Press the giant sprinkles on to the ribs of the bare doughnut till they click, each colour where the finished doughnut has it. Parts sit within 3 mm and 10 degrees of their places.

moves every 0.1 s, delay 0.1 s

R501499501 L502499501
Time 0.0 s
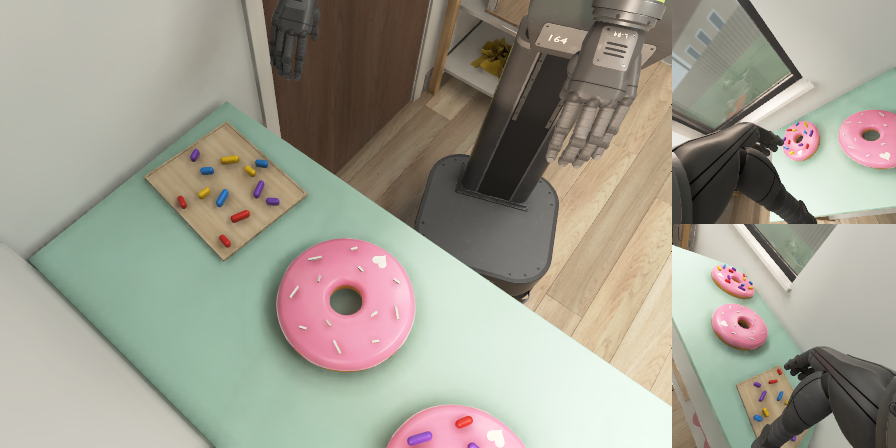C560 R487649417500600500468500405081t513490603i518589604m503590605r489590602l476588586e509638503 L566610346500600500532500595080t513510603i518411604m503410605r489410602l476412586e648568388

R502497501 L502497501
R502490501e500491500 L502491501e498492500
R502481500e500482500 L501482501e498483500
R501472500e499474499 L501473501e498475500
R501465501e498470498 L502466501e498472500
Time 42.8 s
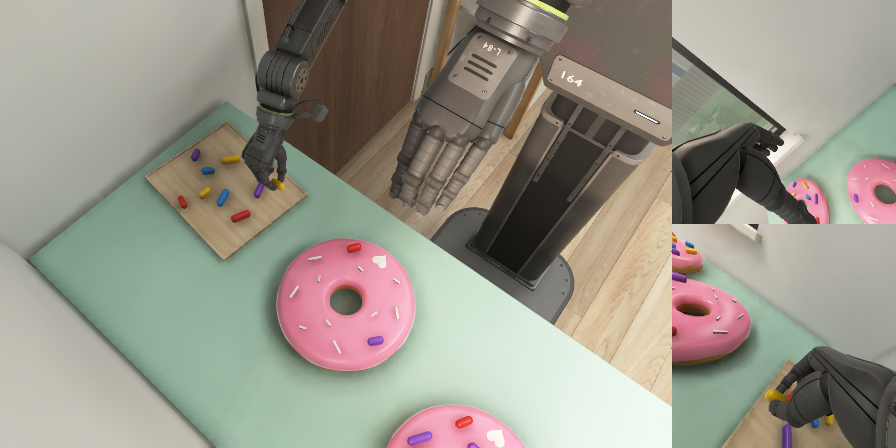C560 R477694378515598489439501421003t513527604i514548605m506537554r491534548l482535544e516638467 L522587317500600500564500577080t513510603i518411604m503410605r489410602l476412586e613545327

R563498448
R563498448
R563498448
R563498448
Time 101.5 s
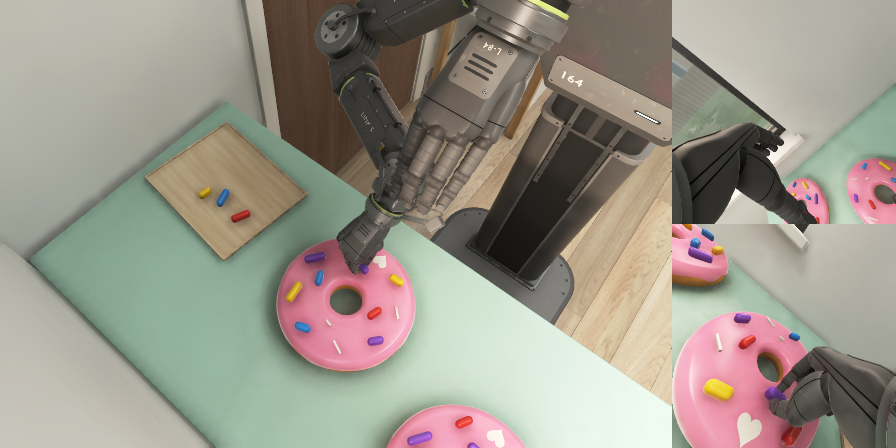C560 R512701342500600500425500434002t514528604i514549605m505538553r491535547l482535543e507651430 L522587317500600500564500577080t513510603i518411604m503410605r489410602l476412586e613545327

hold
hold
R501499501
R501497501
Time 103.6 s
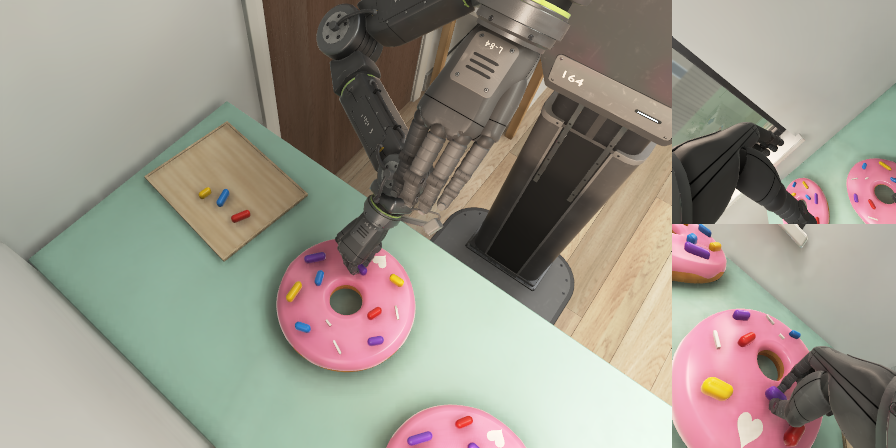C560 R511702342500600500424500435001t514529604i513548605m505537552r491536547l482535543e508652431 L522587317500600500564500577080t513510603i518411604m503410605r489410602l476412586e613545327

R501507501
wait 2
R501502501t501511497i502489496
R501498501t500499500i500499500
R501496501i500501500
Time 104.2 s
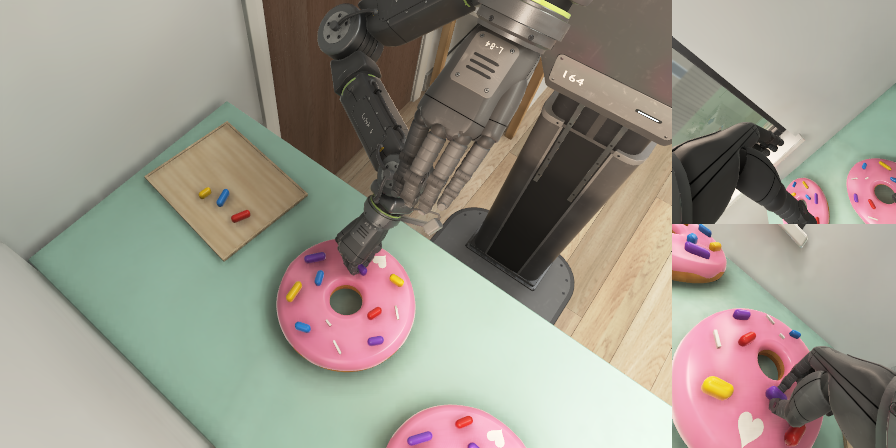C560 R511702342500600500424500435002t514528604i513549605m505537552r491536547l482535543e508652431 L522587317500600500564500577080t513510603i518411604m503410605r489410602l476412586e613545327

R501494501t500499500i500501500
R501488501499504500500t500499500i500502500e494492496
R503481498498508499500t500498500i500502500e480471485
R497478503498515499500t499495500i499506500m500499504r500498502l500499503e466443476
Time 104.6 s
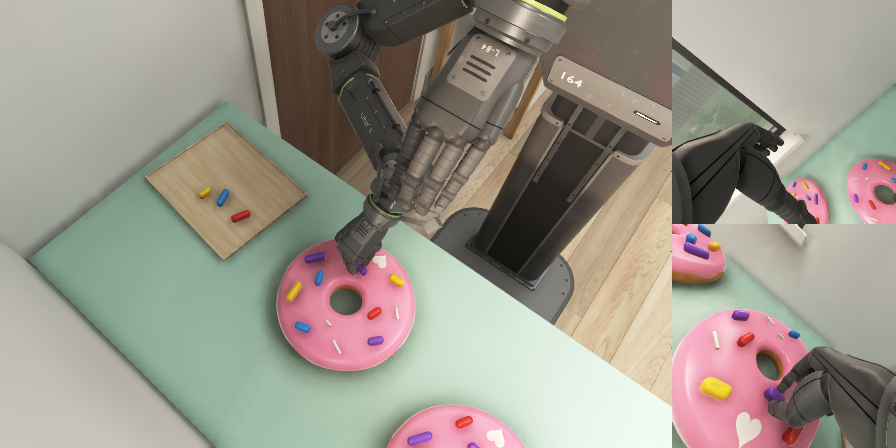C560 R511700343500600500423500436005t514526604i513551605m505537552r491536547l482535543e505649430 L521587317500600500564500577080t513510603i518411604m503410605r489410602l476412586e613545327

R482479512499524499500t499496500m500499503r500497503e462424475
R466484524498533499500m500499506r500500504l500499505e468421482
R455488532498538498500m500500504r500500503e478430491
R451492535497541499500r500500502e486443496
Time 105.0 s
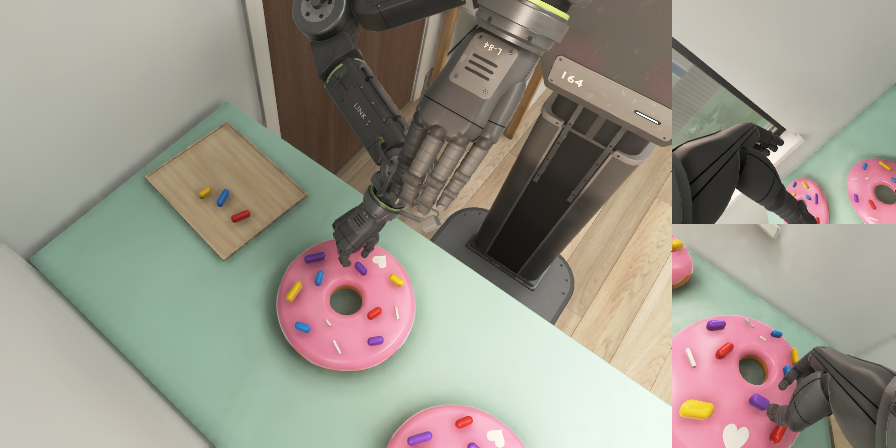C560 R506695346501600497409500458012t513522604i512557605m505536557r491534551l481534547e495627423 L522587316500600500564500577080t513510603i518411604m503410605r489410602l476412586e613545327

R451495535497542499500m500500502r500500502l500500501e492457498
R451497534496542500500m500500503r500500502l501500501e495466500
R452498533496541500500m500500502e497472500
R452499533496541501500m500500502r500500502e498477500
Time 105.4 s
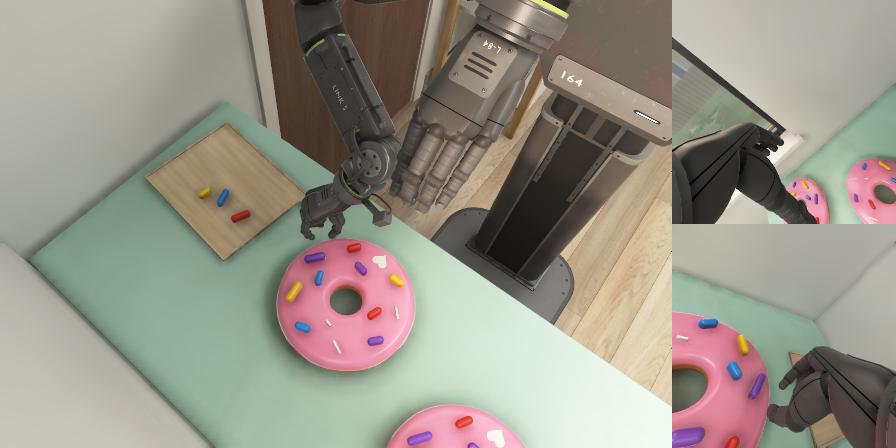C560 R490694356500600492400500501012t513522604i512557605m506536561r491534553l482534549e493614424 L522587317500600500564500577080t513510603i518411604m503410605r489410602l476412586e613545327

R452499533497541502500l500500501e499483499
R452500533497542502500e499486500
R453502533497542502500m500501501l500499501e499491498
R455507532497541503500e500499495 Le498503500
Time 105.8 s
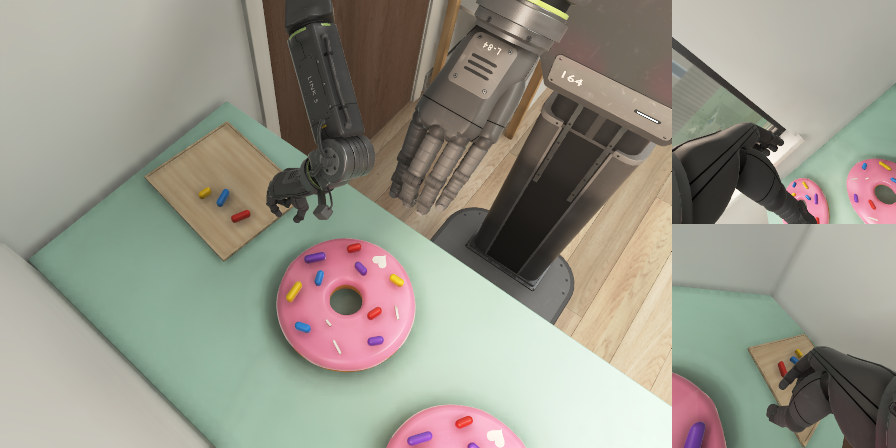C560 R475694367495599489410501544012t513522604i512557605m506536562r491534555l482533550e492609424 L522587317500600500564500577080t513510603i518411604m503410605r489410602l476412586e613545327

R457515530497541503500e500508489
R463524526497539504500
R473532519498535504500
R483533512499528503500
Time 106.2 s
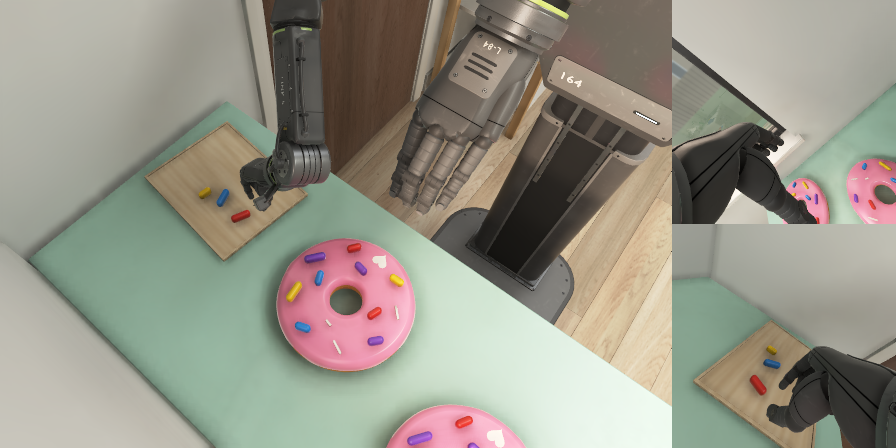C560 R461699376487599489438501578012t513522604i512557605m506537563r492534555l482533550e493613421 L522587317500600500564500577080t513510603i518411604m503410605r489410602l476412586e613545327

R492525507499518502500
R498515503
R501506502500504501500
hold
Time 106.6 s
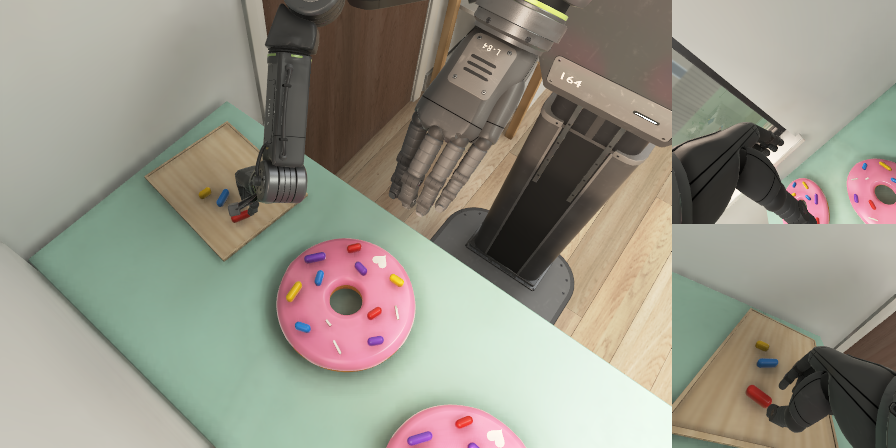C560 R457707378484598491455500589012t513522604i512557605m506537563r492534555l482533550e493618417 L522587317500600500564500577080t513510603i518411604m503410605r489410602l476412586e613545327

hold
hold
R493503496
R487507493
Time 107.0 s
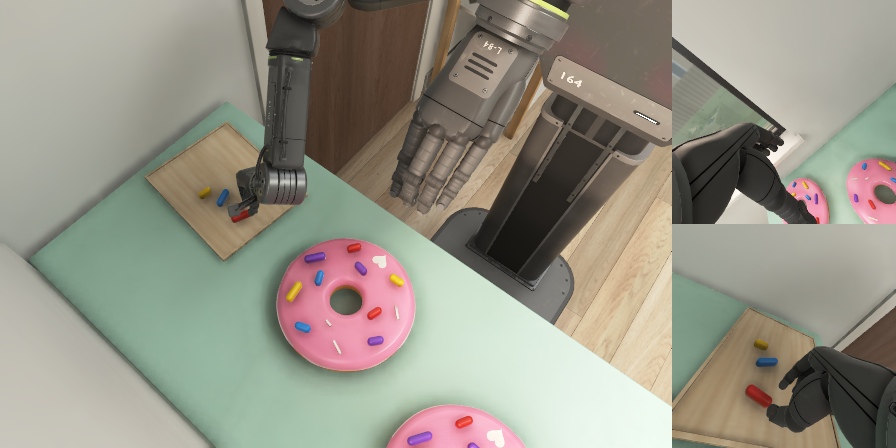C560 R457708378483598492456500590012t513522604i512557605m506537563r492534555l482533550e493618416 L522587317500600500564500577080t513510603i518411604m503410605r489410602l476412586e613545327

R488511493
R492512496t500501501i500496500
R498511499t500503501i501494500
R500507500t500504500i501494500
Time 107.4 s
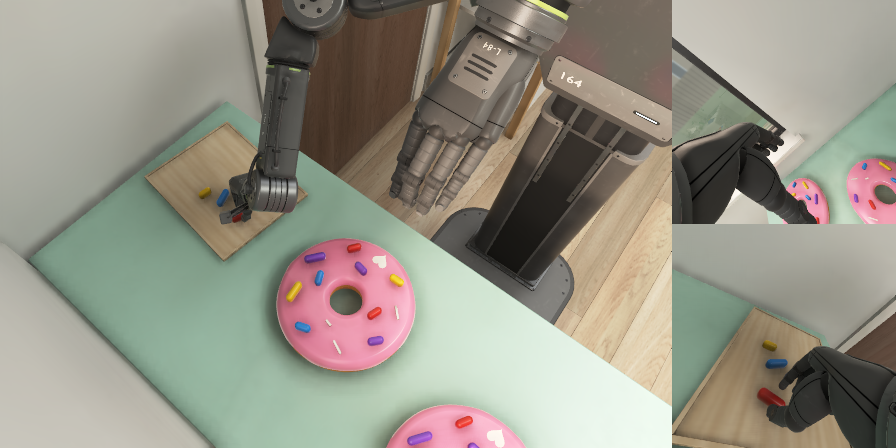C560 R454711376483598492456500590011t513522604i512555606m506537563r492534555l482533550e494621412 L522587317500600500564500577080t513510603i518411604m503410605r489410602l476412586e613545327

Rt500506500i501494500
R501501500t500505500i501494500
Rt500505500i501494500
Rt500503499i500496499m500500499
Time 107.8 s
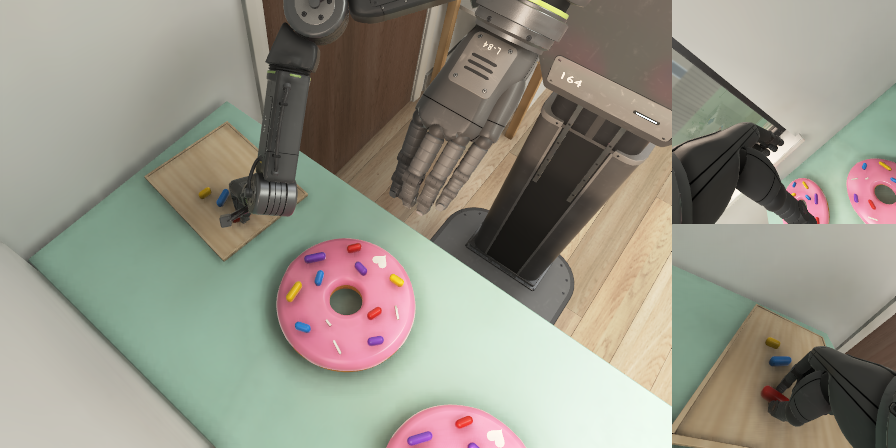C560 R454713376483598492455500590004t513526605i514549606m506537563r492534555l482533550e494622412 L522587317500600500564500577080t513510603i518411604m503410605r489410602l476412586e613545327

Rt501508497i501492496m500500498r500500499l501500498
Rt501512495i502488494m500500497r500500498
hold
Rt501513496i502488496m500500497r500500498l501500498
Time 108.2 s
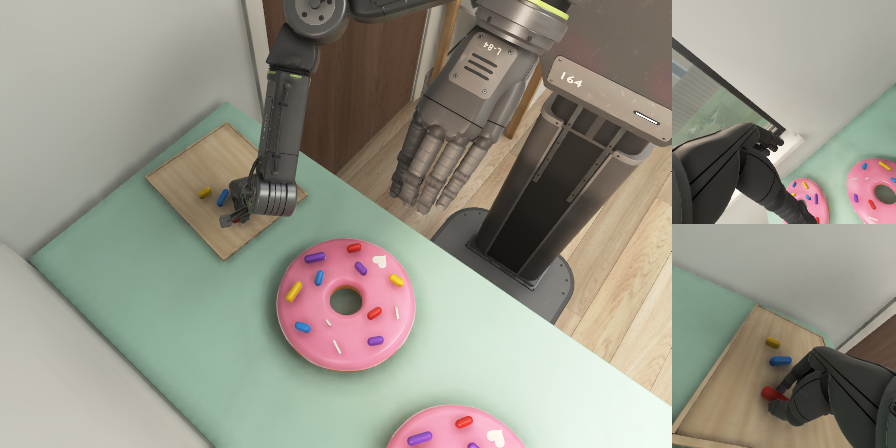C560 R453713376483598492455500590003t513527604i514548605m506537560r492534554l482533549e494622412 L522587317500600500564500577080t513510603i518411604m503410605r489410602l476412586e613545327

R502497500500499500500r500500498
R501487501500494500500t501512497m500500497r500500498l500500498
R502475499500486500500e495481514
R507458493500477500500m500500497r500500498l500500498e494469524
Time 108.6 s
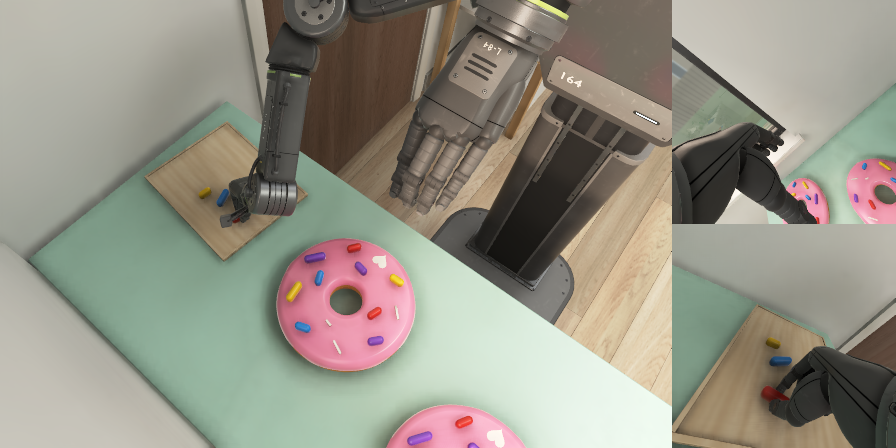C560 R453711376484598491453500588002t513528604i514548606m506537557r492534551l483533547e494620414 L522587317500600500564500577080t513510603i518411604m503410605r489410602l476412586e613545327

R515446482499469500500e495463528
R527451465500463500500e497470515 Le498501499
R538464448500461501500t502512496m500500498r500501498l500501498e499480497
R546481436500460501500e500489479
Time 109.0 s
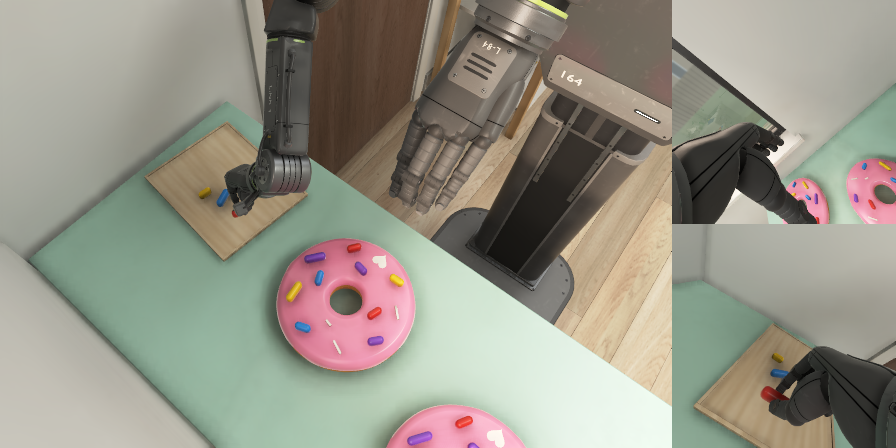C560 R458697369487598486426500568002t512527604i514548606m506537555r492534550l482533545e492610420 L522587317500600500564500577080t513510603i518411604m503410605r489410602l476412586e613545327

R549490429500460500500e502495468 Le498502500
R550496427500460500500e504497463
R551498428500460500500m500501499r500501499l500501499e507499458
R552499428499459500500e508500459
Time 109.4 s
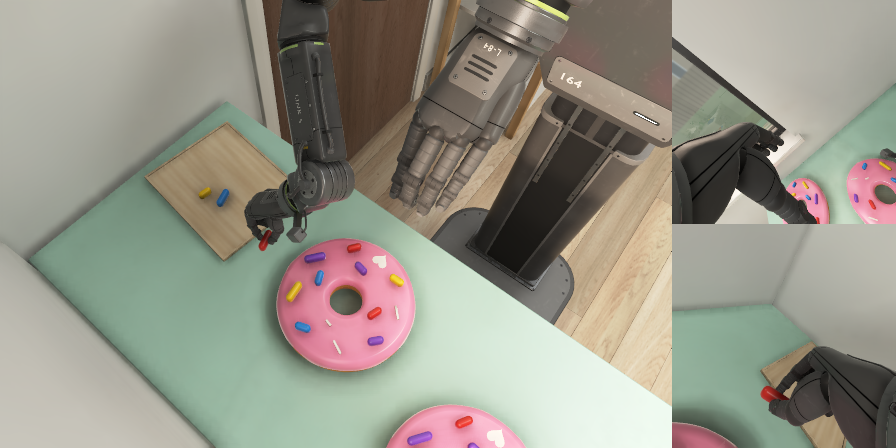C560 R473693347494598482405500530002t513528604i514548606m506537553r492535548l482534543e493608409 L522587316500600500564500577080t513510603i518411604m503410605r489410602l476412586e613545327

R552499428499459500500e511500456
R552500428499459499500e512509460
R549501430500460499500e513513463
R542505440500465500500e512515470
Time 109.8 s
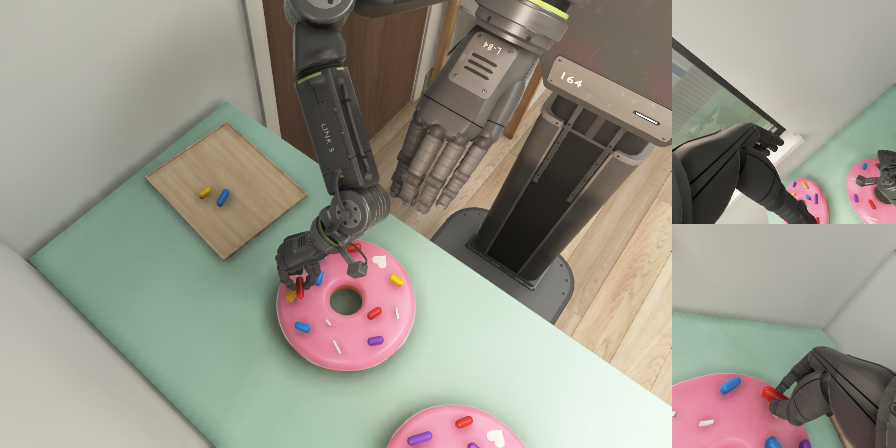C560 R489693324502598482401500486003t513528604i514548606m506538553r492536547l482535543e497610396 L522587317500600500564500577080t513510603i518411604m503410605r489410602l476412586e613545327

R533508453499470500500e511513475
R522508471499480500500e508509483
R512506485
R505504494499495500500
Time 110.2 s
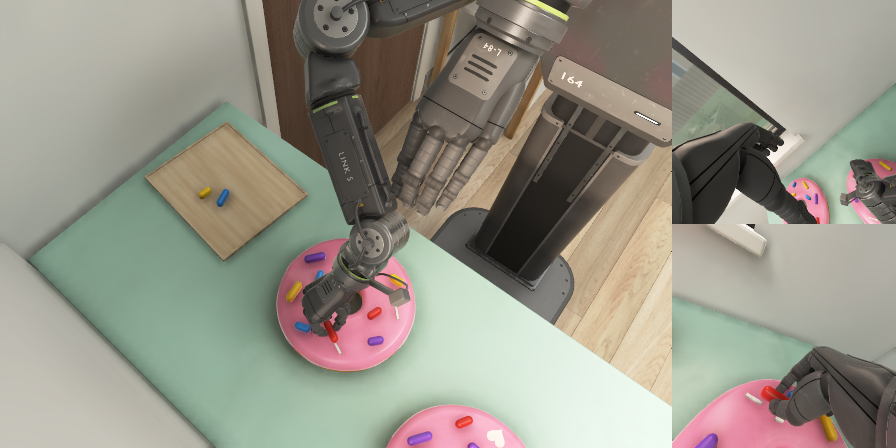C560 R499696310508598484410500456003t513528604i514548606m506538553r492536547l482535543e500612389 L522587317500600500564500577080t513510603i518411604m503410605r489410602l476412586e613545328

hold
hold
hold
hold
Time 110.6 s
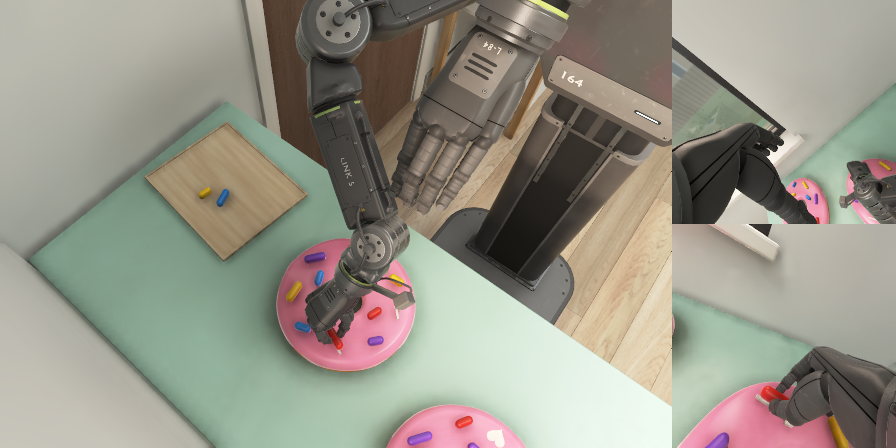C560 R499697309508598483411500454003t513528604i514548606m506538553r492536547l482535543e500613389 L522587317500600500564500577080t513510603i518411604m503410605r489410602l476412586e613545327

hold
R504503497500502500500
R506507493500504500500
R506510493500504500500
R504510495
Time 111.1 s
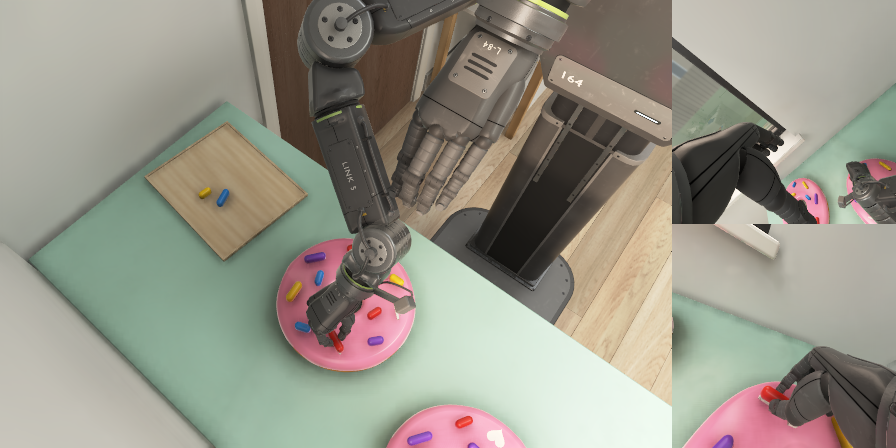C560 R500699307508598483410500457003t513528604i514548606m506538553r492536547l482535543e501615387 L522587317500600500564500577080t513510603i518411604m503410605r489410602l476412586e613545327

R502509498
R502506500
hold
R502502501
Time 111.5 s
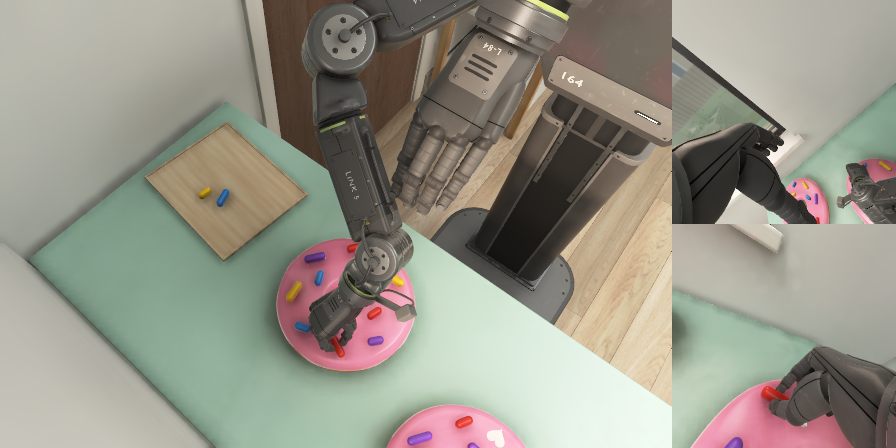C560 R501701307508598483409500458003t513528604i514548606m506538553r492536547l482535543e502617386 L522587317500600500564500577080t513510603i518411604m503410605r489410602l476412586e613545327

hold
R502500500
hold
hold
R501502500t503517494i503482492
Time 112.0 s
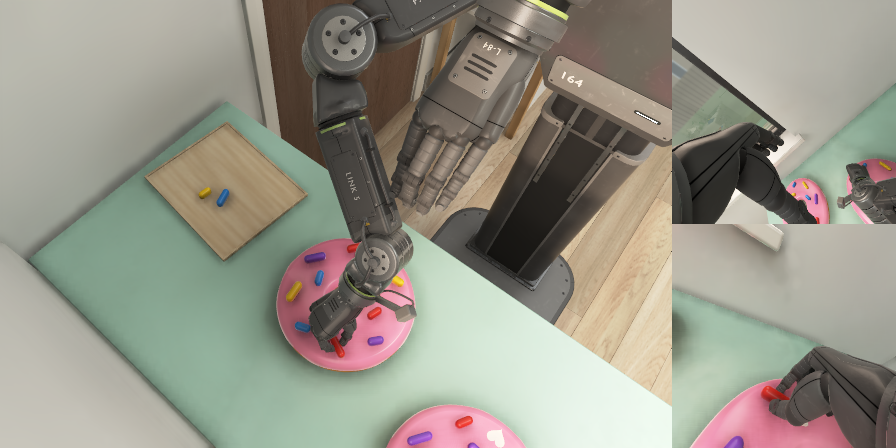C560 R501701307508598483409500458003t513528604i514548606m506538553r492536547l482535543e502617386 L522587317500600500564500577080t513510603i518411604m503410605r489410602l476412586e613545327

R501504500t503522491i504477489
R502507500t504523491
R502508500t504523490i504477488
hold
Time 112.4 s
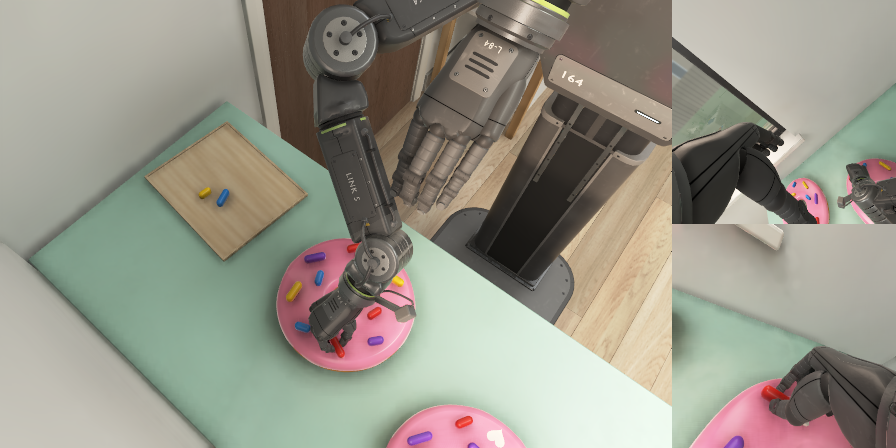C560 R501702307508598482409499458002t513529604i513548605m506538553r492536547l482535543e502618386 L522587317500600500564500577080t513510603i518411604m503410605r489410602l476412586e613545327

hold
hold
R502501500t502517494i503482493
R502497500t501506498i501494498
R502495500t500499500i499500500
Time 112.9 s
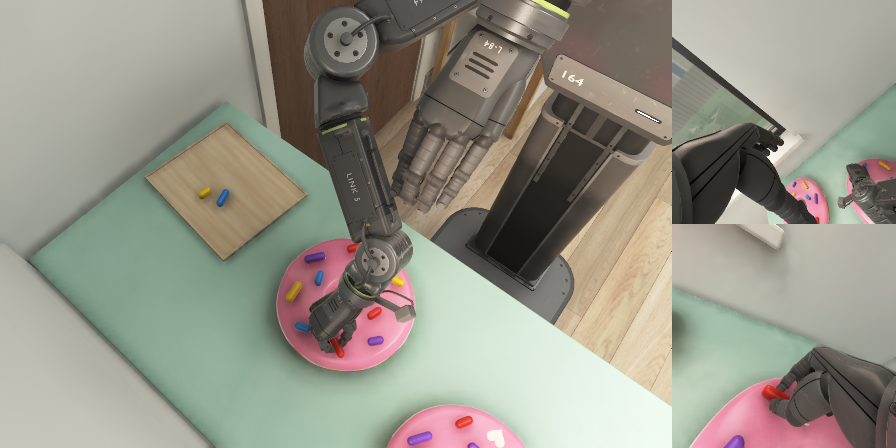C560 R500702307508598482409500458002t513528604i515549606m506538553r492536547l482535543e502618386 L522587317500600500564500577080t513510603i518411604m503410605r489410602l476412586e613545327

R501493500500501500500t500499500i499501500e500494498
R501485501501507500500t500498500i499501499
R498476505502513501500t500498500i499502500
R486475522503518501500t500495500i499507500m500500501r500500501l500500501
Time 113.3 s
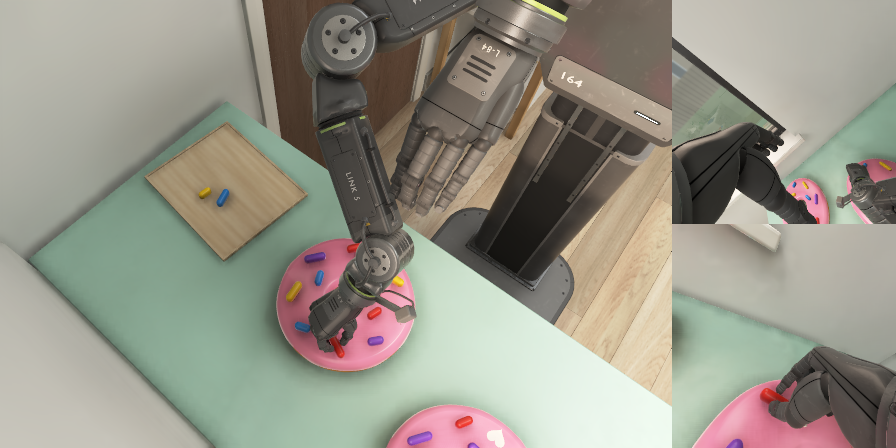C560 R500699307507598483407500463006t513526604i513550605m506538553r492536547l482535543e502615386 L522587317500600500564500577080t513510603i518411604m503410605r489410602l476412586e613545327

R471479540503521501500t500496500m500500502r500499504l500499503e487485524
R459487555504523501500m500499504r500499503l500499505e484487534
R452493563504523501500m500499507r500499506l500500503e483490541
R450497566504523500500m500499504r500499504l500500501e485493543 Le498502499
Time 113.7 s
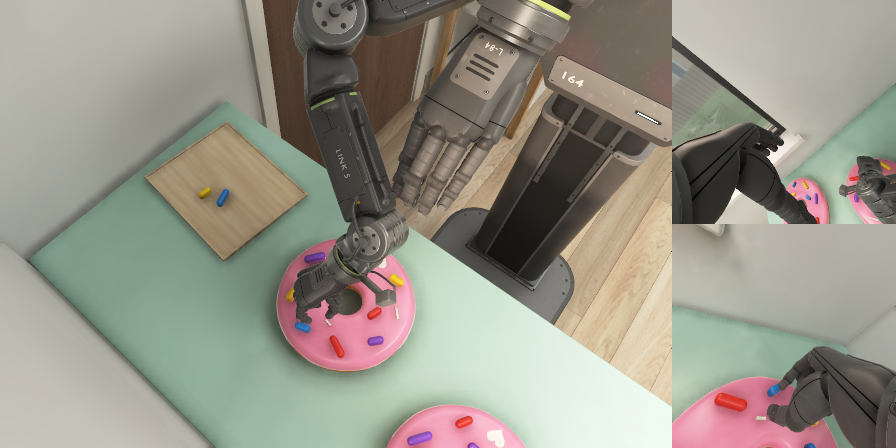C560 R489693321502599485401500486012t512522604i513557606m506537557r492534551l482534547e497611395 L522587317500600500564500577080t513510603i518411604m503410605r489410602l476412586e613545327

R450499567504523500500r500499504l500500501e487495544
R450499567504524500500m499500502l501499503e490497543
R450499567504523500500e492497541
R450499567504523500500e494498538
